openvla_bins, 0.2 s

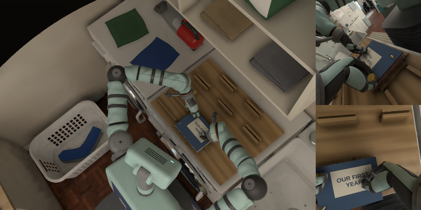R 211 144 1618, -65 0 76, 68 46 57, 0, tips 13 34 104, 18 42 105, 3 37 103. L 169 37 1663, 13 36 93, -55 -75 37, 19, tips 13 -24 104, 20 -55 105, 6 -56 105. Base. Camera 2485, -13 -36 -92

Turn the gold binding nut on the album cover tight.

128 128 128 128 128 128 0 128 128 128 128 127 128 128 128 128 128 128 128 134 150 178 64 128 132 129 128 126 128 128 126 129 128 128 128
